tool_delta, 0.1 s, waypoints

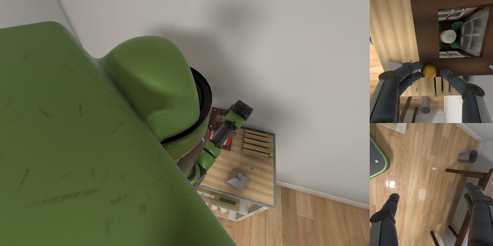R 405 887 -250, 43 90 2, 90 -43 3, 126, tips 0 -75 146, 12 74 147, -12 74 147. L 268 790 519, -1 100 -3, 44 3 90, 36, tips 0 27 146, 12 -26 147, -12 -26 146. Base. Head 68 55. Camera 998, 0 82 58, 100 0 0

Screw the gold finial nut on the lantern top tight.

R500500500i500500500m500500500 L501501499500499445499t500500500i500499500m500500500 B500500500 E499500
